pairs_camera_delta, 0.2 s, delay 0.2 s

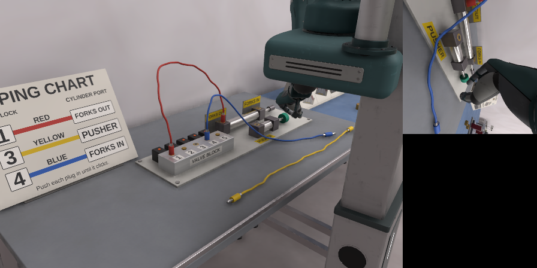R 327 -72 1306, 51 51 70, -65 -31 70, 13, tips 15 27 124, 15 67 126, 7 43 74. Base. Camera 1403, 1 -91 -41

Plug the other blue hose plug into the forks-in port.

position x=+79 y=+22 z=+9 rotation rx=-1.0 ry=+11.3 rz=+6.3 grip=+1 thumb thumb_x=+0 thumb_y=+0 thumb_z=+0 index index_x=+0 index_y=+0 index_z=+0 middle middle_x=+0 middle_y=+0 middle_z=-1 | base forward=+0 left=+0 turn_left=+0.0
